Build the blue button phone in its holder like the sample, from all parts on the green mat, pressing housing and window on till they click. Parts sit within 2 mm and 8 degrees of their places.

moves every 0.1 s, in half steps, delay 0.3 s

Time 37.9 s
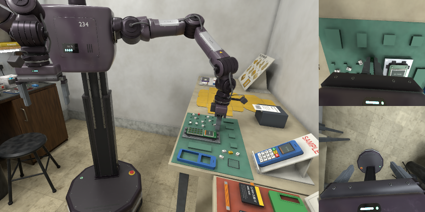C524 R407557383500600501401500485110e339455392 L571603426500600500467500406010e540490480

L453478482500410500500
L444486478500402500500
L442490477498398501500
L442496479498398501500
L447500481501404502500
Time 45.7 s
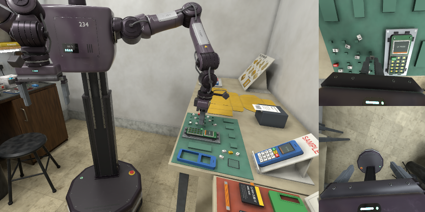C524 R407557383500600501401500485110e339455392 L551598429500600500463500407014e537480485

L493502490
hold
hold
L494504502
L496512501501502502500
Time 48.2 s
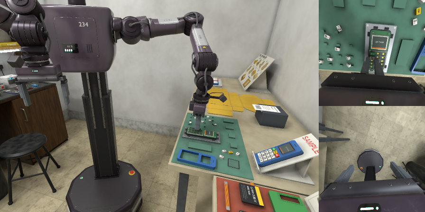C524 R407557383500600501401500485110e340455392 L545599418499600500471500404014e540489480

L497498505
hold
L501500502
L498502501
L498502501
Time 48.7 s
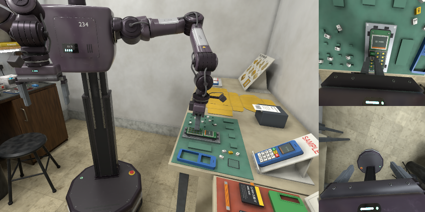C524 R407557383500600501401500485110e339455392 L545599418499600500471500404014e540489481

hold
hold
L498496501
L496490501
hold
L499494502
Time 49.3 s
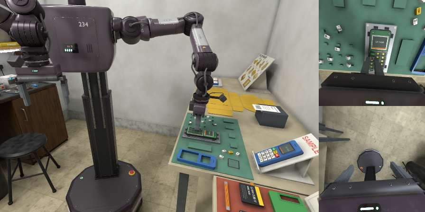C524 R407557383500600501401500485110e340455392 L545599418499600500471500404014e540489480

hold
hold
hold
L499502502496500487500
L498504501494498477500
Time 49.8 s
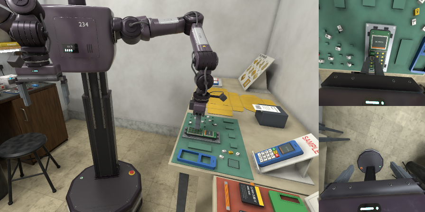C524 R407557383500600501401500485110e339455392 L545598418499600500471500404014e540489481

L496504501495498483500
L499506502
hold
hold
L498500501
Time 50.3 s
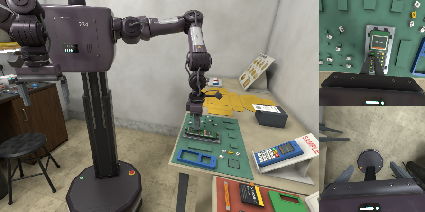C524 R407557383500600501401500485110e339455392 L545599418511599497471500404014e539488481

hold
hold
L497498503498500501514
L497498503498500501504
L499498502
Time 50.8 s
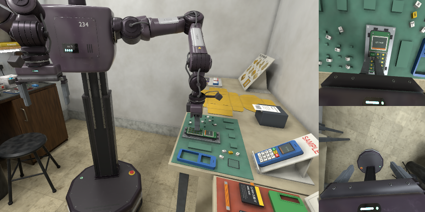C524 R407557383500600501401500485110e339455392 L545600418511599497472500404014e540488481

hold
hold
hold
hold
hold
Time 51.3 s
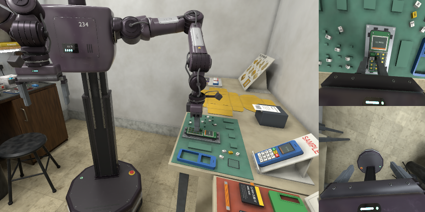C524 R407557383500600501401500485110e340455392 L545600418510599497472500404017e539487481

hold
L499488502
L499480502499504498500
L503482510495526491500
L506488521491550484503
L510492537486568479500
L513494546479580477500
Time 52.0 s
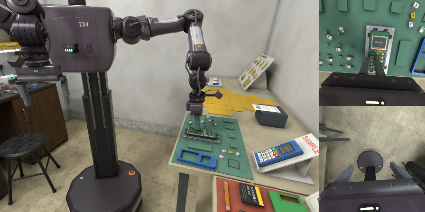C524 R407557383500600501401500485110e339455392 L545597418512599495468499405018e539484483

L511498549474582480500e464430527
L509500549472580483497e472456520
L509502549470582488500
L508506550466584491500
L502514545467580495506
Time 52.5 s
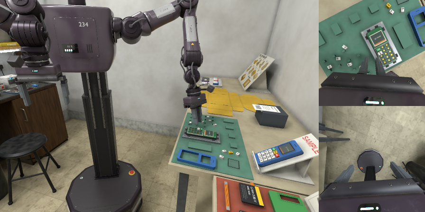C524 R407557383500600501401500485110e339455392 L548597428518593468415498447021e530465489

L497522534473570499500
L495518520482546501500
L496506507492520500500
L497498503498504501500
L497498503
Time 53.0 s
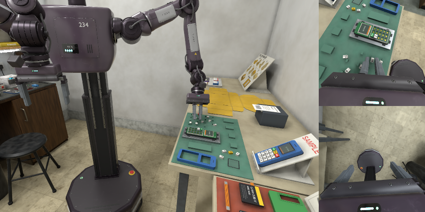C524 R407557383500600501401500485110e339455392 L549600439490580440401499515017e534472487

hold
L498502499
L499506496501502502500
L498508494499502502500
L496506495499500502500
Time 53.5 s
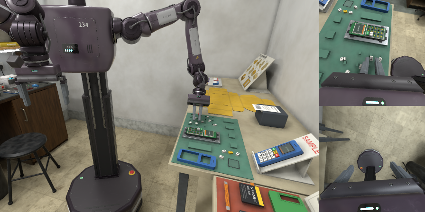C524 R407557383500600501401500485110e339455392 L549601440487578439402499520017e534473487

hold
hold
L499498502500500500492
hold
hold
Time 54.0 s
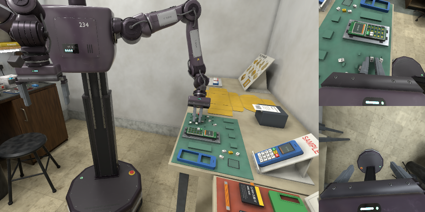C524 R407557383500600501401500485110e339455392 L549603438485578439402497520017e535475487

hold
hold
L496498501
hold
hold
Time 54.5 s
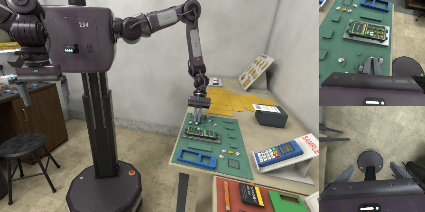C524 R407557383500600501401500485110e339455392 L549603438485578439402497520007e535475487

L499496502
L499490502
L498482501
L498472501
L496466501
L497476503
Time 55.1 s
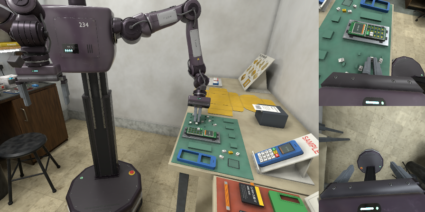C524 R407557383500600501401500485110e339455392 L549601438485578439402497520007e535474487

hold
L498498501
hold
L499498502499500498509
L499498504
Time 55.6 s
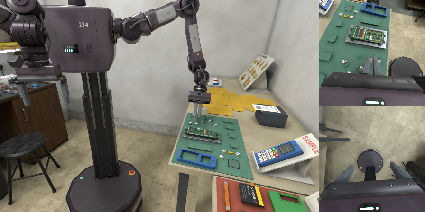C524 R407557383500600501401500485110e339455392 L549596438485578439402497520007e533470487

L500500508
L500516508
L500530506500502500500
L499522504
hold
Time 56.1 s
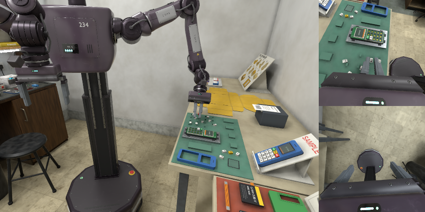C524 R407557383500600501401500485110e339455392 L549597439485578439402498520016e533471487

hold
hold
L495504497499496496500
L496510493498494492500
L496508493498496494500
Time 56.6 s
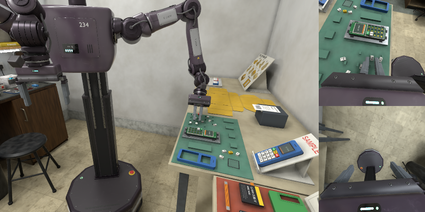C524 R407557383500600501401500485110e339455392 L549601440485578439402497521016e535474487

L497504497
L498502499
hold
hold
L498496501500500500492
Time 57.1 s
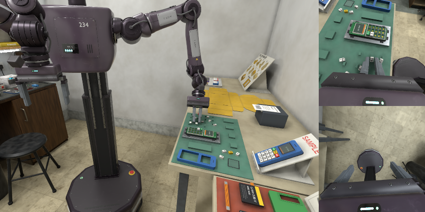C524 R407557383500600501401500485110e339455392 L549603438489578438402501518016e535475487

hold
L499498502
hold
hold
hold
hold
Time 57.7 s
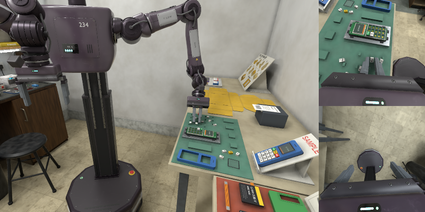C524 R407557383500600501401500485110e339455392 L549603438489578438402501518014e535475487

hold
L496488501
L497478497504500499500
L493466481522502496500
L485460463539506491500
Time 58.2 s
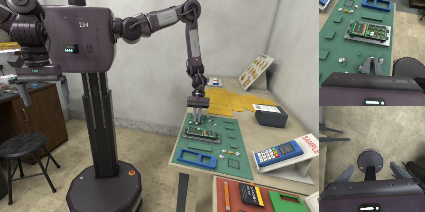C524 R407557383500600501401500485110e339455392 L549602438489578438402501518010e535474487

L480470451549510489500
L481486445549510489500
L483494445547508489500e517516462
L485498454544506488500e527542463
L489502461542506486500e536572465
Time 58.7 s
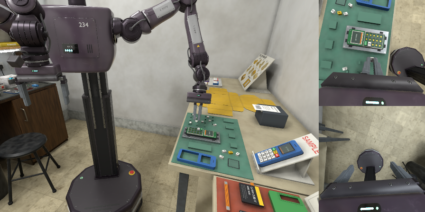C524 R407557383500600501401500485110e339455392 L546595427493595468403501524010e531462481

L491502475533504491500e533576476
L495498491515502496500e517544485
L498500501e506514490
hold
hold
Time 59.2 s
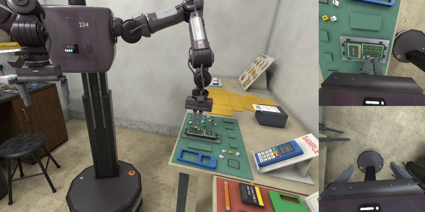C524 R407557383500600501401500485110e339455392 L544596418500600499404500529010e537475474

L497500503500500500500
hold
L499500502
hold
hold
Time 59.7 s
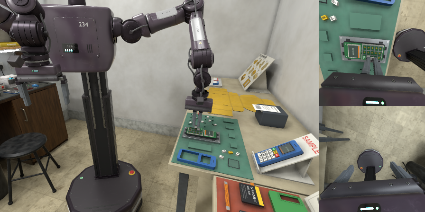C524 R407557383500600501401500485110e340455392 L543596418500600499404500529010e538475474

hold
L499504502
L499510502502500499500
L497510503
L499504502500500500500
L499500502
hold
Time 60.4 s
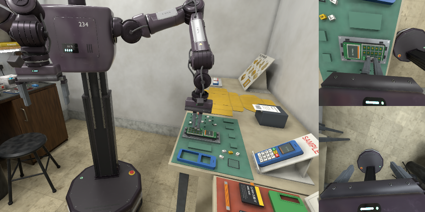C524 R407557383500600501401500485110e339455392 L543598418500600500404500529010e538478473

hold
L498498501500500500505
hold
L497498503
L497498503500500500497
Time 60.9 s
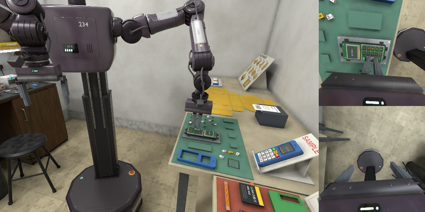C524 R407557383500600501401500485110e339455392 L544599418500600500404500529010e538478473

hold
hold
hold
hold
hold
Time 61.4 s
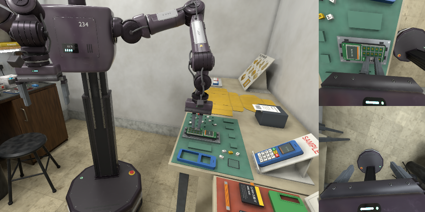C524 R407557383500600501401500485110e339455392 L543599418500600500404499529012e538478473

L499490502
L497484505496502501500
L497488519485506504500e482448509
L498492536472510510500e470428519
L497494551463512515505e469440531
L497498565457514518500
L499502573456516521500
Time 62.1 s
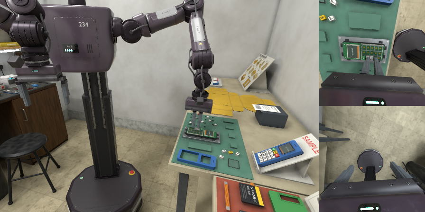C524 R407557383500600501401500485110e339455392 L543597421497600493405500532012e534468475

L498512569456516522500
L498524561456516522500
L495522543469512517500
hold
hold
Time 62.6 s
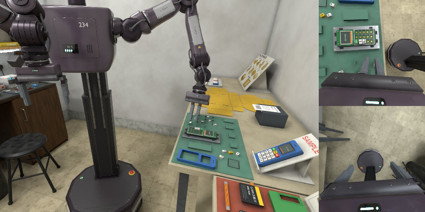C524 R407557383500600501401500485110e339455392 L543599438477587457411498545017e533468484

hold
hold
hold
hold
L501500502
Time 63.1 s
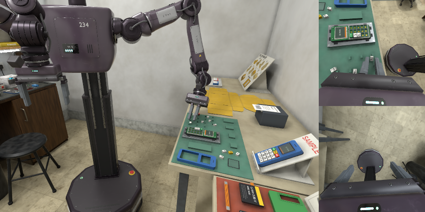C524 R407557383500600501401500485110e339455392 L542601441471582450413498549017e534471485

hold
hold
L496504499497500497500
L495508497496500495500
L495508495
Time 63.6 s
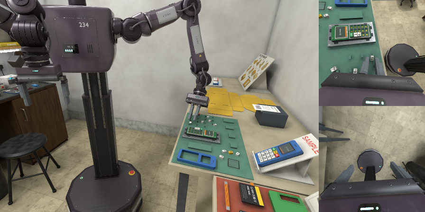C524 R407557383500600501401500485110e339455392 L543601441471582450413498549017e534471485

L495506497
hold
hold
L499498502499500498492
hold
